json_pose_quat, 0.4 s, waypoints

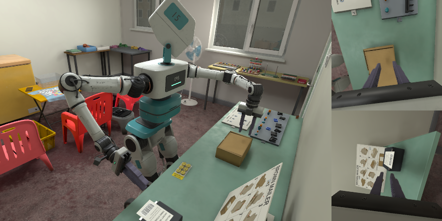R 357 -508 892, 94 1 -34, -34 0 -94, 25. L 556 150 918, 0 0 -100, 100 3 0, 44. Base. Camera 764 -951 1520, -52 73 -44, 80 60 5
{"right": {"position": [0.357, -0.508, 0.892], "rotation": [0.408, -0.582, 0.577, -0.402], "gripper": 0.025}, "left": {"position": [0.556, 0.150, 0.918], "rotation": [0.001, 0.697, 0.717, 0.000], "gripper": 0.044}, "base": [0.000, 0.000, 0.000]}

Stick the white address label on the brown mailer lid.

{"right": {"position": [0.378, -0.553, 0.862], "rotation": [0.472, -0.532, 0.530, -0.462]}}
